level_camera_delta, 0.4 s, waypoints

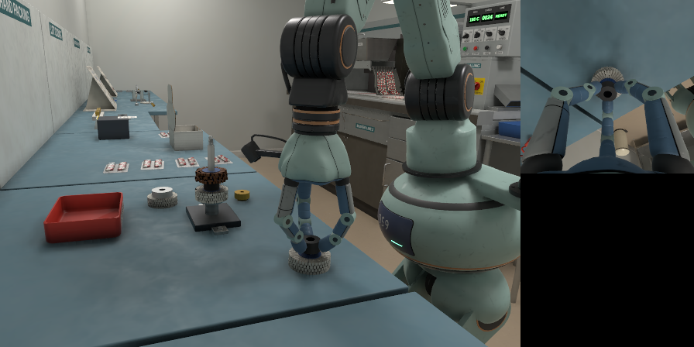R 72 225 503, 1 100 1, 80 -1 60, 22, tips 0 -18 146, 17 11 145, -16 10 146. Base. Camera 264, 0 26 97, 100 -2 0

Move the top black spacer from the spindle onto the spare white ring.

R500505500500500500486t500510495i489493494m511492494
